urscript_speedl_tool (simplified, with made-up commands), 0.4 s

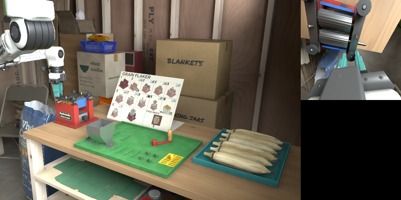R -506 381 1447, 0 100 0, -16 0 -99, 26. Base. Camera 544, 0 27 96, 100 -2 0

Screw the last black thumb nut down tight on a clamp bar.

speedl(in_tool([0.000, 0.000, 0.001, 0.00, 0.00, 1.96]), a=5)
rq_move(255)
set_base([0.000, 0.000, 0.000])
